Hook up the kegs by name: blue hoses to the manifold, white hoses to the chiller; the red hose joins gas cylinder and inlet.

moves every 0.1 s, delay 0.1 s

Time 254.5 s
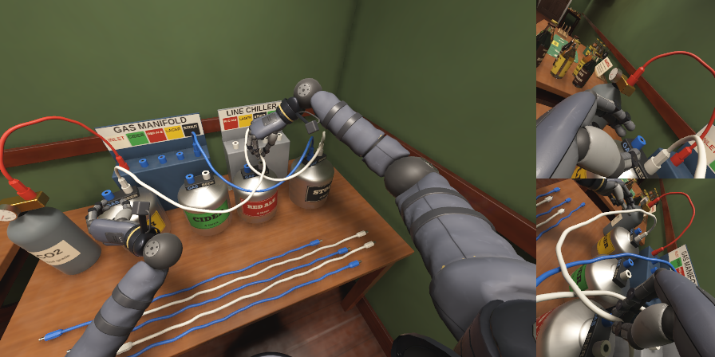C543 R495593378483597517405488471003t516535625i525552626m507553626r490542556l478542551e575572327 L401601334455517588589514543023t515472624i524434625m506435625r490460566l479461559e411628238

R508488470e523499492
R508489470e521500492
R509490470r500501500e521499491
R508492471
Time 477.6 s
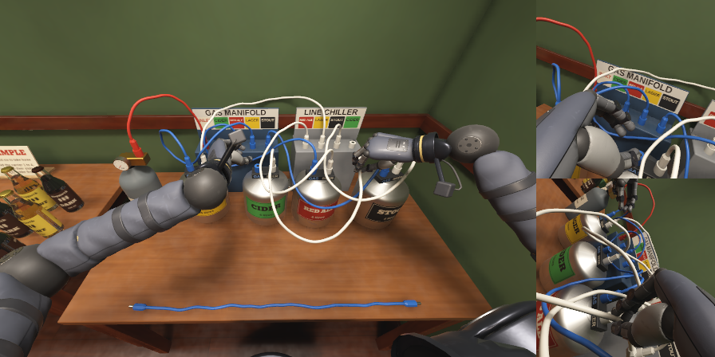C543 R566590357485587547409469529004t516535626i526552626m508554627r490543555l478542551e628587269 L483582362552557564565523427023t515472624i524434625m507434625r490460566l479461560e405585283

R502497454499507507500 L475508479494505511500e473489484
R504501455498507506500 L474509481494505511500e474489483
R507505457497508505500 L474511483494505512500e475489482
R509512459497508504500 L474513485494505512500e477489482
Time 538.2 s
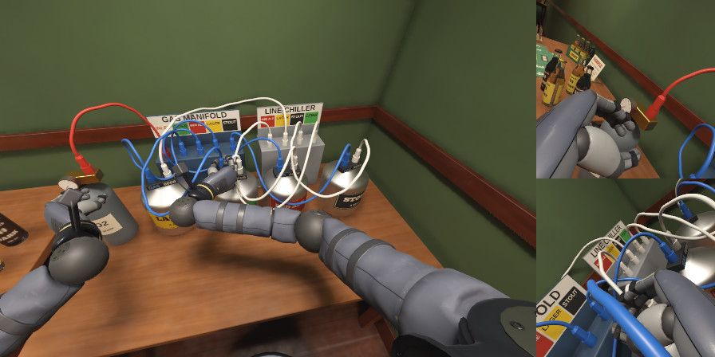C543 R463602380473518595596494528011t517533624i524560625m505558624r490543556l478542551e528600314 L393593334489538592598518504024t515472624i524434625m506434626r490460566l479461560e378601229

hold
hold
hold
R502499502
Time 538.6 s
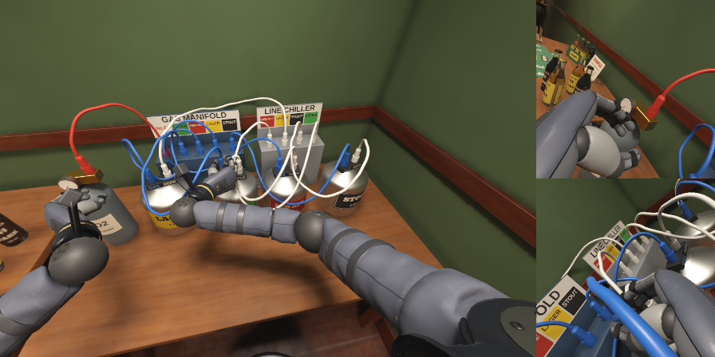C543 R463602380473518595596494528011t518533624i524561625m505558624r490543556l478542551e528600314 L393592334489538592598518504024t515472624i524434625m506434626r490460566l479461560e378601229

R503495502
hold
R505498502
R505500502e502504498 L501499500
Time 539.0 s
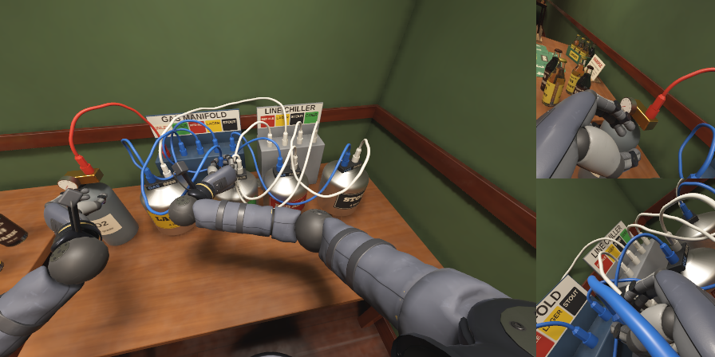C543 R463601379473519594596494529011t518533624i524561625m505557624r490543556l478542551e529600314 L393593333489538592598518504024t515472624i524434625m506434626r490460566l479461560e378601228

R504502502
R503505502
R503505502
R504504502
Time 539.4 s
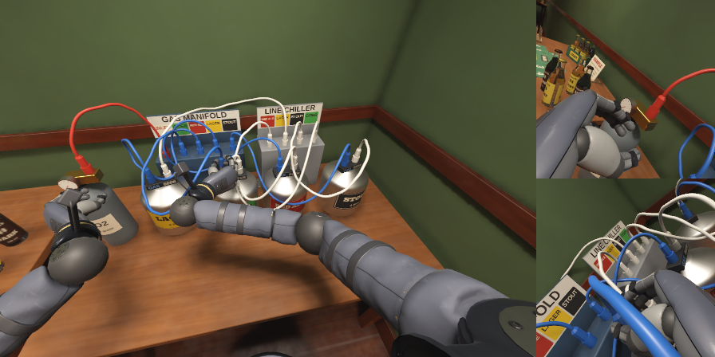C543 R463602380473518594596494529011t518533624i524561625m505557624r490543556l478542551e529601314 L393592333489538592598518504024t515472624i524434625m506434626r490460566l479461560e378601229

hold
R503503502
hold
R502502503
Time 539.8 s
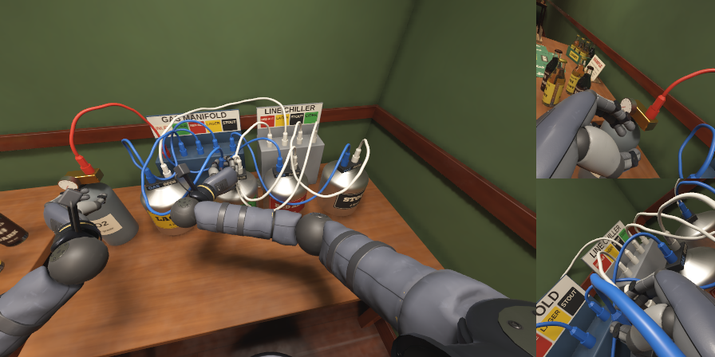C543 R463602380473518595596494529011t519533624i524561625m505557624r490543556l478542551e529601314 L393592333489538592598518504024t515472624i524434625m506434626r490460566l479461560e378601229

R501499502
R500496502e499493505
R498492501e497489507
R496489499e495489506
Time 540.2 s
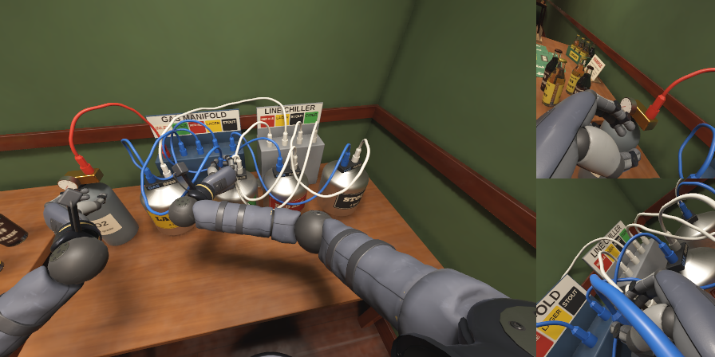C543 R463601379473518594596494529011t518533624i524561625m505557624r490543556l478542551e528600314 L393593333489538592598518504024t515472624i524434625m506434626r490460566l479461560e378601228

R491488495e491491502
R488488494
R486491493
R486494493
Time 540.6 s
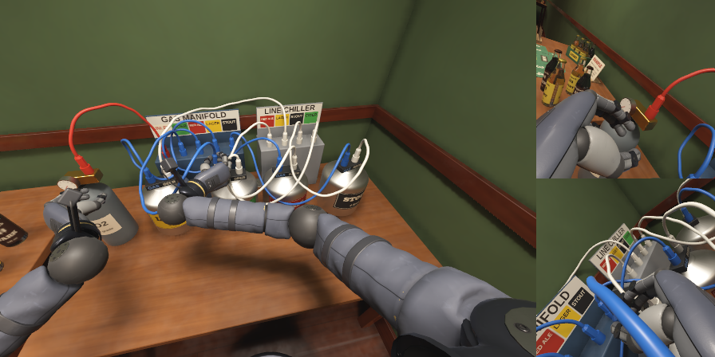C543 R458596377473518595596494528011t517534624i524561625m505559624r490543556l478542551e524596315 L393592333489538592598518504024t515472624i524434625m506434626r490460566l479461560e378601228

R491497496
hold
hold
hold
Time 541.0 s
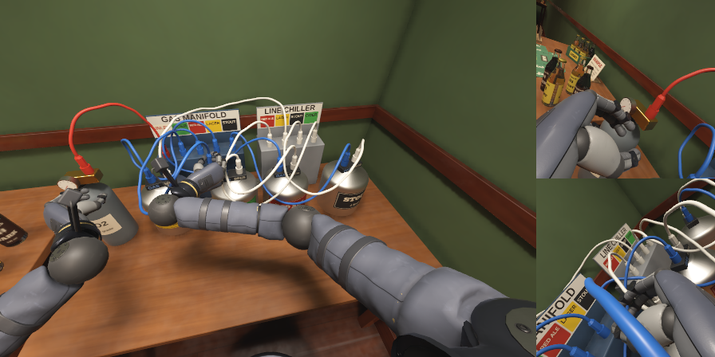C543 R455595376473518595596494528011t517534624i524561625m505559624r490543556l478542551e521595314 L393592333489538592598518504024t515472624i524434625m506434626r490460566l479461560e378601228

R500500500
hold
hold
hold
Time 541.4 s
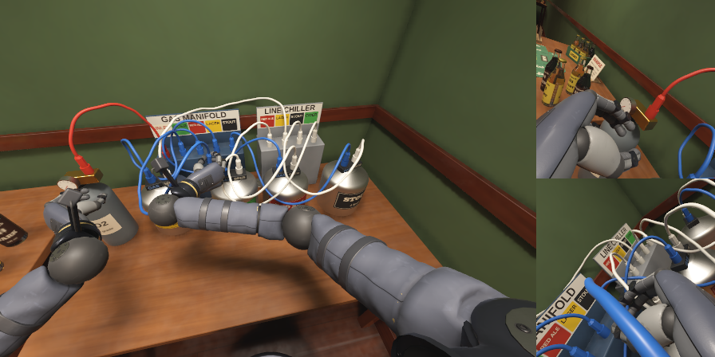C543 R455595376473518595596494528011t517534624i524561625m505559624r490543556l478542551e521595313 L393592333489538592598518504024t515472624i524434625m506434626r490460566l479461560e378601228

hold
hold
hold
hold
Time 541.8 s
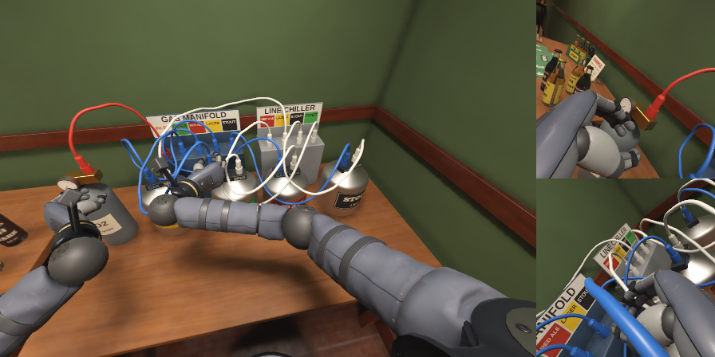C543 R455595376473518595596494528011t517534624i524561625m505559624r490543556l478542551e521595313 L393592333489538592598518504024t515472624i524434625m506434626r490460566l479461560e378601228

hold
R503494500
R506488501
R510481503e509485513
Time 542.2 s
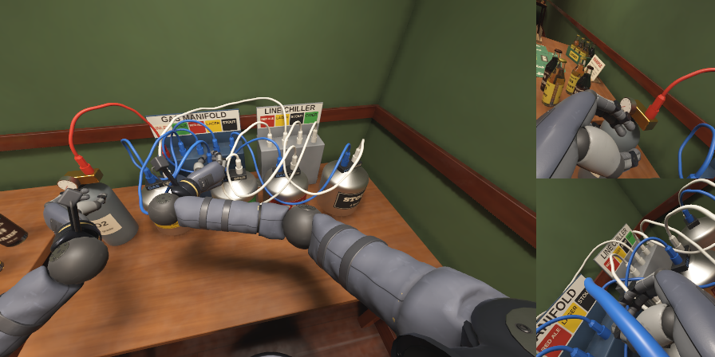C543 R455594376473518595596494528011t517534624i524561625m505559624r490543556l478542551e521595314 L393592333489538592598518504024t515472624i524434625m506434626r490460566l479461560e378601228

R513477504e513480517
R515476505e513488512
R516477506e512500505
R516477506e510504502
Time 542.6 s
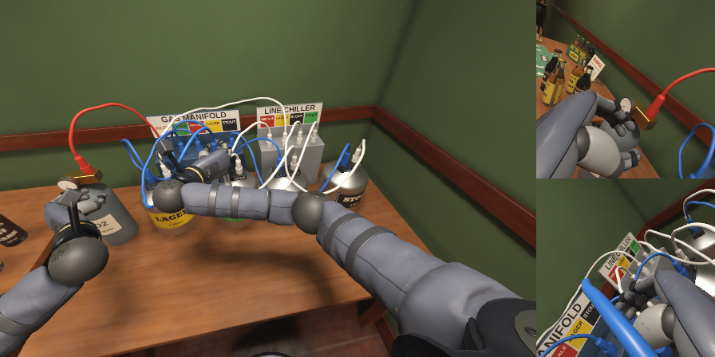C543 R460585377473518594596494528011t517534624i524561625m505559624r490543556l478542551e526590319 L393593333489538592598518504024t515472624i524434625m506434626r490460566l479461560e378601228

R515480506e509505501
R511486506e506504500
R507492504e503503500
R504496502e501502500
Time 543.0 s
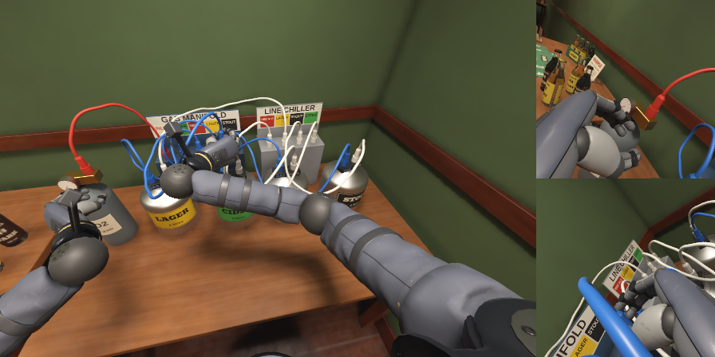C543 R467577380473519594596494529011t517534624i524561625m505559624r490543556l478542551e530592320 L393593333489538592598518504024t515472624i524434625m506434626r490460566l479461560e378601228

R501498500
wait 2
R501500500
R503500501500501500500 L502500502500501500500 B500500502
R504500501 L503500502 B500500504
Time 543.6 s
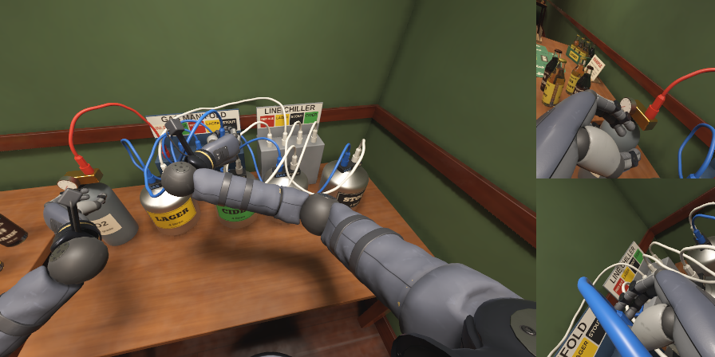C543 R467576380473518595596494528011t517534624i524561625m505559624r490543556l478542551e531592320 L393592333489538592598518504024t515472624i524434625m506434626r490460566l479461560e378601228

R504500501500501500500 L503500502500501500500 B500500508
R505500501500501500500 L504500503 B500500512
R508500501500501500500 L505500505500501500500 B500500515
R511500502500502500500 L508500507500502500500 B500500517
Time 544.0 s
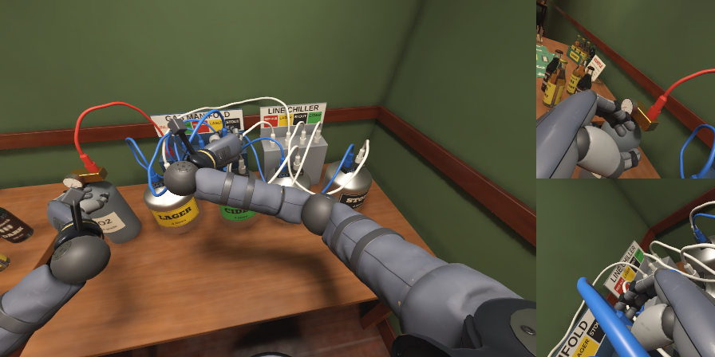C543 R469576381474518595596494527011t517534624i524561625m505559624r490543556l478542551e532592320 L394592335490538592598518503024t515472624i524434625m506434626r490460566l479461560e379602229

R514500503500503500500 L511499510500503500500 B500500518
R518500503500503500500 L513499512500503500500 B500500520
R520500503500504500500 L514500513500504500500 B500500521
R521500503500504500500 L516500513500504500500 B500500522
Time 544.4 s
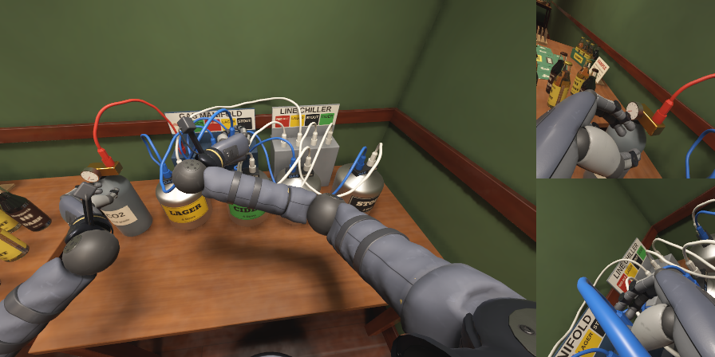C543 R476576382478518596597494523011t517534624i524561625m505559624r490543556l478542551e536593321 L399592339494538592598518499024t515472624i524434625m506434626r490460566l479461560e381604234

R522499503500504500500 L517500513500504500500e507503515 B500500522
R523499503500504500500e513506499 L517500514500504500500e506502515 B500500522
R523500503500504500500e512509497 L518499514500504500500e508503514 B500500521
R523500502500504500500e511510496 L518499513500504500500e509504514 B500500520
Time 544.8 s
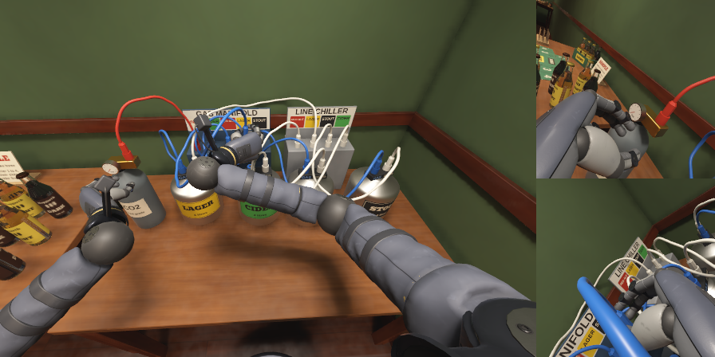C543 R485576384484519597598494518011t517534624i524561625m505559624r490543556l478542551e541595321 L406593345499538592598518493024t515472624i524434625m506434626r490460566l479461560e384606240

R523500502500505500500e511509496 L518500513500504500500e508504513 B500500518
R522500501500504500500e511508497 L517500512500504500500e508503512 B500500515
R520500501500504500500e511506498 L516500511500504500500e507503511 B500500512
R517500500500503500500e509505498 L514500509500503500500e506502509 B500500510
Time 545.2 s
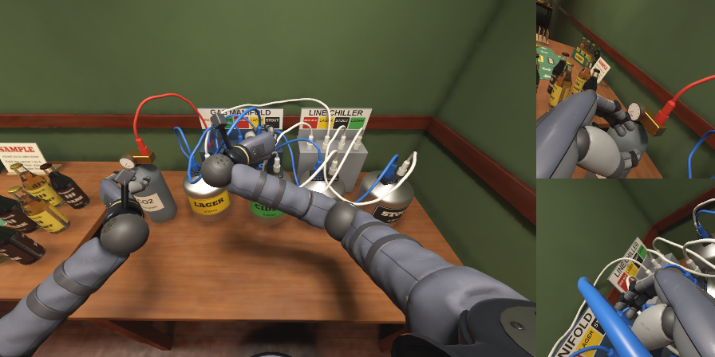C543 R496576384490519598599494512011t517534624i524561625m505559624r490543556l478542551e547599319 L414592351505538592597518487024t515472624i524434625m506434626r490460566l479461560e388607246

R514500500500503500500 L512500507500502500500 B500500507
R511499500 L509499505500502500500
R509500500500502500500 L507500504500502500500
R507500500 L506500504
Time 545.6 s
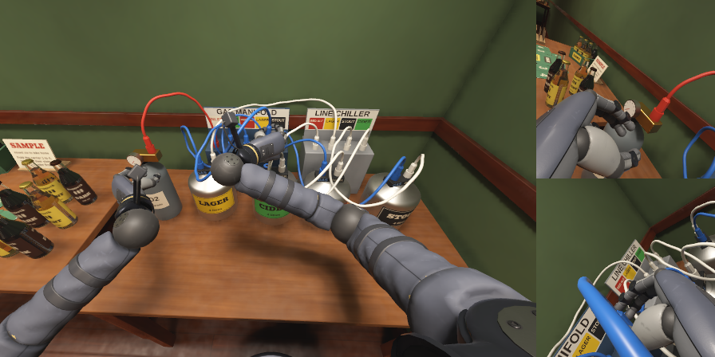C543 R502576385494519598600494508011t517534624i524561625m505559624r490543556l478542551e550600319 L420592354508538592597518484024t515472624i524434625m506434626r490460566l479461560e391608250

R505500500 L504500502500501500500
R503500500 L502500501
hold
hold
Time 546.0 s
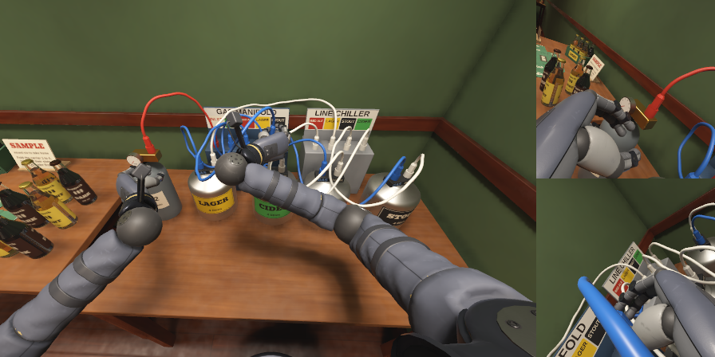C543 R504576385495519598600494506011t517534624i524561625m505559624r490543556l478542551e552601318 L421593355510538592597518482024t515472624i524434625m506434626r490460566l479461560e391609251

hold
Re496507495
Re489517488
Re484523482
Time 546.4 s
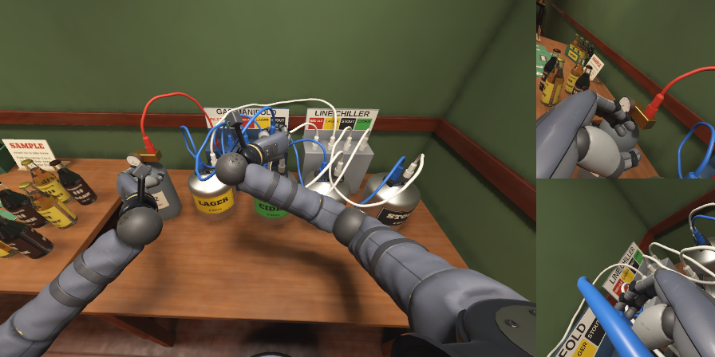C543 R504576385495519598600494506011t517534624i524561625m505559624r490543556l478542551e551602318 L421593355510538592597518482024t515472624i524434625m506434626r490460566l479461560e392609251

Re481523479
Re479521478
Re479519478
Re486512485
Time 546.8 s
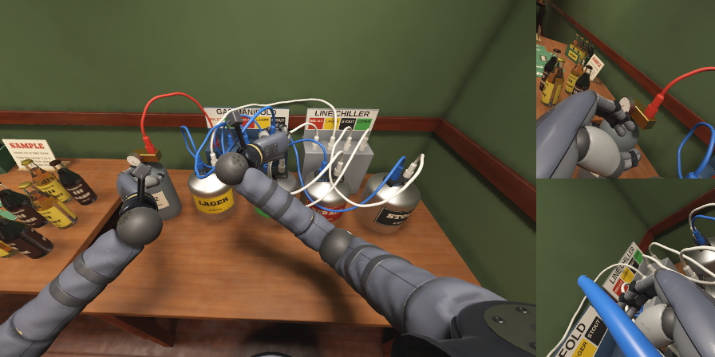C543 R504576385495519598600494507011t517534624i524561625m505559624r490543556l478542551e543611309 L421592355510538592597518482024t515472624i524434625m506434626r490460566l479461560e392608251

hold
hold
L501501500
R498500500 L503504499500501500500
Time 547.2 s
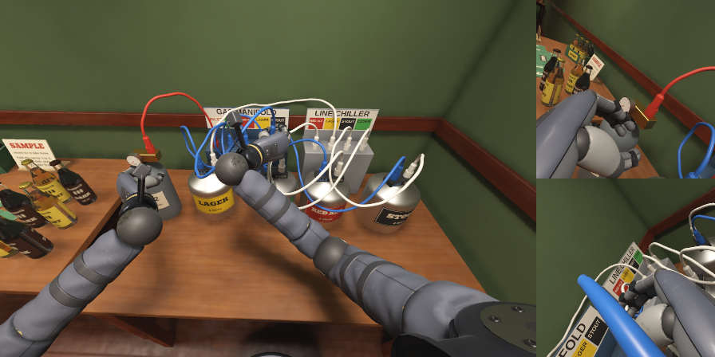C543 R504576385495519598600494506011t517534624i524561625m505559624r490543556l478542551e539614305 L421593355510538592597518482024t515472624i524434625m506434626r490460566l479461560e392609251

R495500500 L505509497500503499500
R490501500500501499500 L507515495500507497500
R486502500500501498500 L509520495501512495500
R483503500501501497500 L510523495501515494500
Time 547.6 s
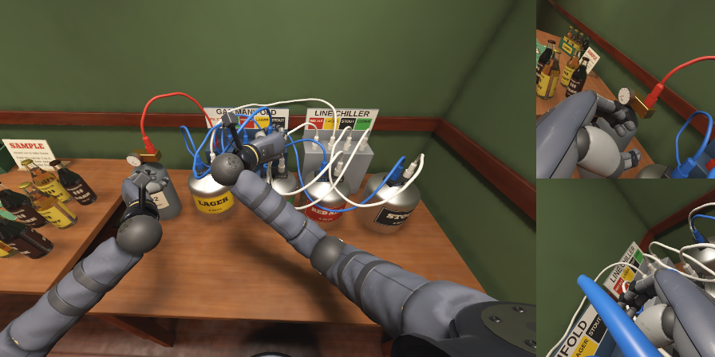C543 R501576385496519598600493506011t517534624i524561625m505559624r490543556l478542551e537614305 L424598354518538591595516475024t515472624i524434625m506434626r490460566l479461560e391610247

R483505500501502497500 L511525496500516494500e487496477
R484508500500502497500e492493504 L512526499500516494500e488495482
R485511501500501497500e497492507 L512526503500516493500e492496486
R488512501501501498500e497494504 L512525506500516493500e495498491
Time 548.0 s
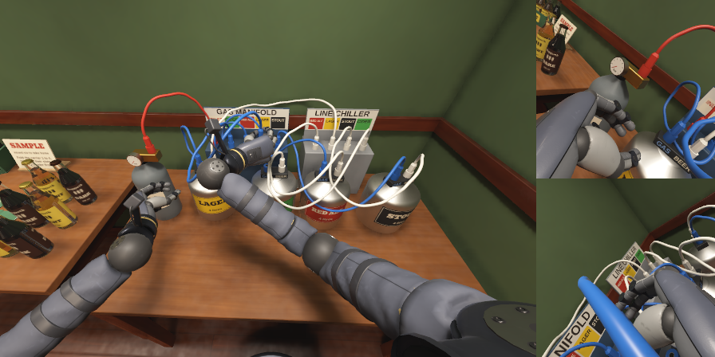C543 R494579385499518598599488503011t517534624i524561625m505559624r490543556l478542551e533611306 L431609353542534584588507453024t515472624i524434625m506434626r490460566l479461560e386609238

R489513501501502498500e496495503 L511524508501515494500e497498495
R490512500500501498500e497495504 L510521508501514495500e499499500
R492509500500501498500e498496503 L508517508500511496500
R495507500e499496503 L507512506500507497500
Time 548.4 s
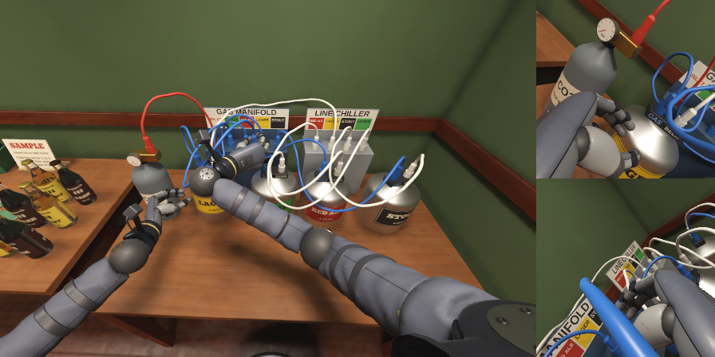C543 R490584385502517599599485501011t517534624i524561625m505559624r490543556l478542551e531609308 L435617356561529574577501436024t515472624i524434625m506434626r490460566l479461560e385608236

R498504500e501496503 L506508504
R500502500e501498502 L503505502
hold
hold
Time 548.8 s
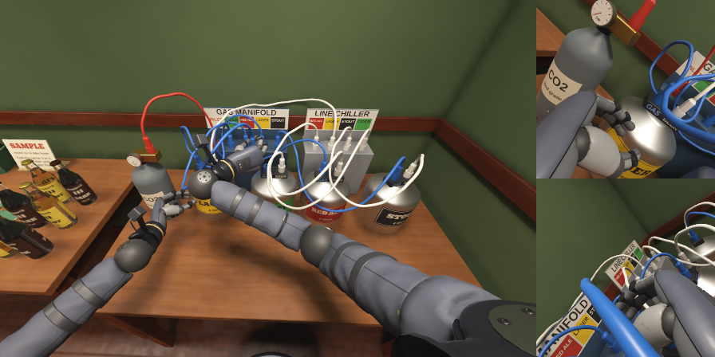C543 R489586385502517599599484500011t517534624i524561625m505559624r490543556l478542551e531608309 L438622357566528570573499432024t515472624i524434625m506434626r490460566l479461560e386610237

R500499500
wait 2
L500499500
hold
L500499499
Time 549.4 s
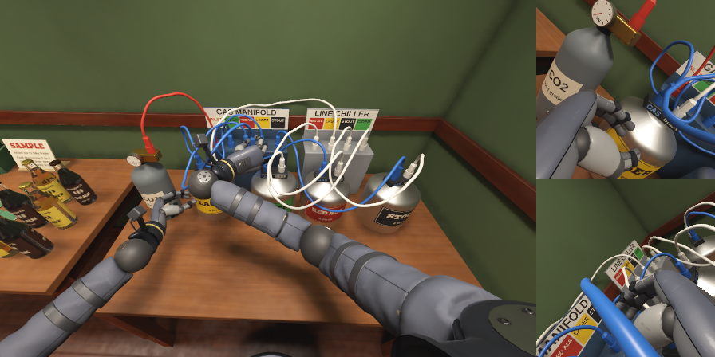C543 R489586385502517599599484500011t517534624i524561625m505559624r490543556l478542551e531608309 L438622357566528570573499432024t515472624i524434625m506434626r490460566l479461560e386609237

hold
hold
hold
R498502500
R496505500
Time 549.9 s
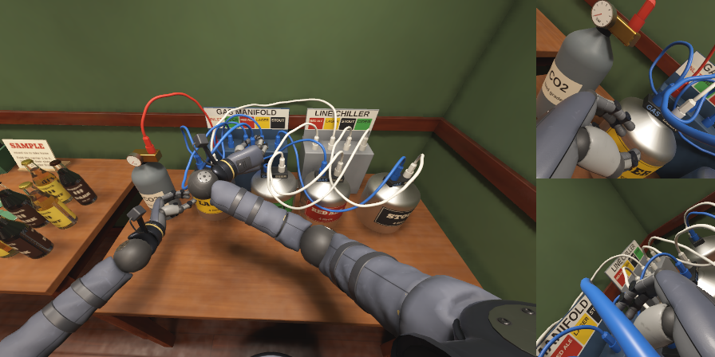C543 R489586385502517599599484500011t517534624i524561625m505559624r490543556l478542551e531608309 L438621357566528570573499432024t515472624i524434625m506434626r490460566l479461560e386609237

R493509500e497497501
R491513500e498494504
R493517500e499495504
R497519500e500501500
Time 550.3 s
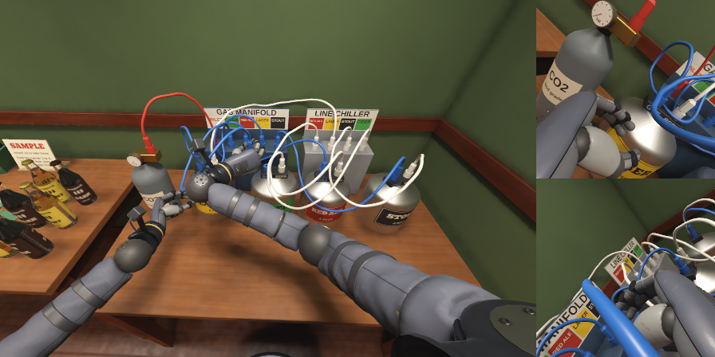C543 R486590385502517599599484500011t517534624i524561625m505559624r490543556l478542551e530607310 L438621357566528570573499432024t515472624i524434625m506434626r490460566l479461560e386609237

R503518500
R508516499e506511493
R515510499e510514491
R519504499e513515491 L500500500
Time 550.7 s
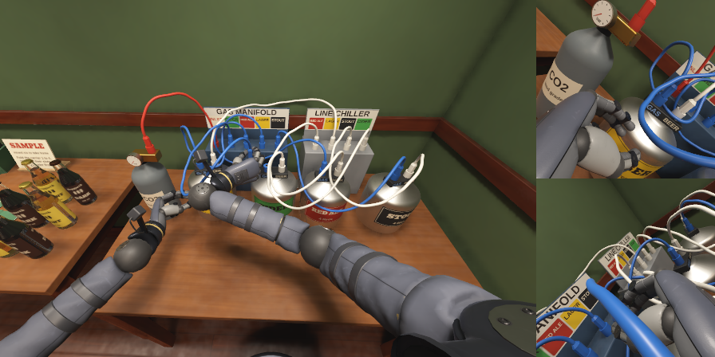C543 R487598385502517599599484500011t517534624i524561625m505559624r490543556l478542551e532609308 L438621357566528570573499432024t515472624i524434625m506434626r490460566l479461560e386609237

R521501499e516512494
R520500499
R517499500
R512499500
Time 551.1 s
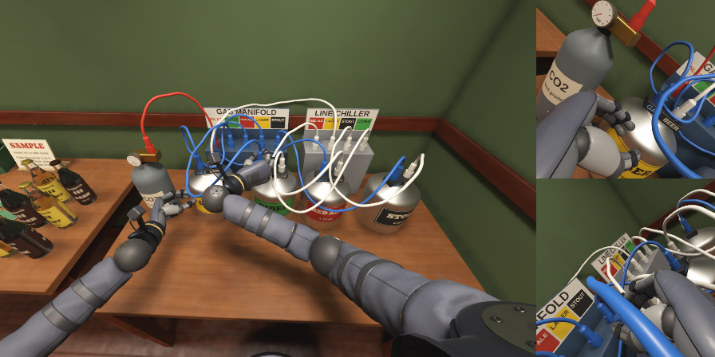C543 R494599385502517599599484500011t517534624i524561625m505559624r490543556l478542551e538614306 L438621357566528570573499432024t515472624i524434625m506434626r490460566l479461560e386609237

R508500500
R506500500
hold
R501500499
